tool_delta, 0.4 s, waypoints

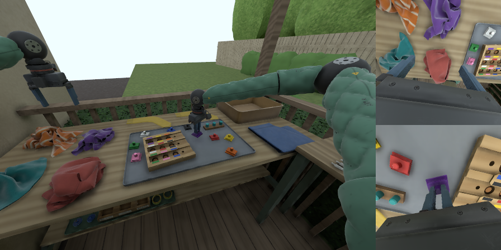R 57 433 631, 1 100 0, -66 0 -75, 14. L -552 208 513, 0 100 0, 99 0 16, 110. Camera 1315, 0 53 85, 100 0 0

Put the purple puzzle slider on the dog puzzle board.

R399563509500499550486 L500500500500500500500
